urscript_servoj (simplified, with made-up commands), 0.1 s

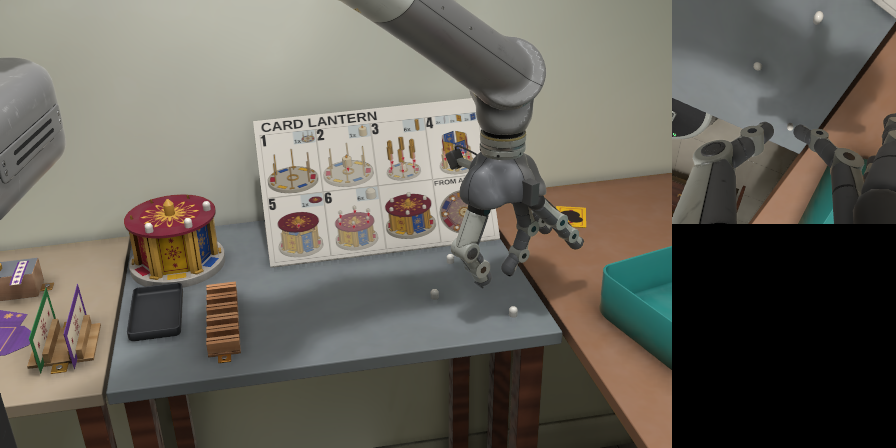R joints 33 90 -35 50 30 61 -30, 525 -509 75, -1 1 -100, 61 -79 -2, 26, tips 0 -26 176, 30 124 157, 0 23 178, -30 125 157. Torso joints 903. Camera -506 -407 688, 88 11 -46, 9 -99 -6
servoj([0.5692, 1.5727, -0.6080, 0.8669, 0.5283, 1.0658, -0.5296])
rq_move(211)
set_thumb([0.000, -0.026, 0.176])
set_index([0.030, 0.124, 0.157])
set_middle([0.000, 0.023, 0.178])
set_ring([-0.030, 0.125, 0.157])
set_torso([0.903])

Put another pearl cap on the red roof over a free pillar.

servoj([0.6437, 1.6552, -0.6019, 0.7156, 0.4779, 1.1044, -0.6179])
rq_move(210)
set_middle([0.000, 0.024, 0.178])
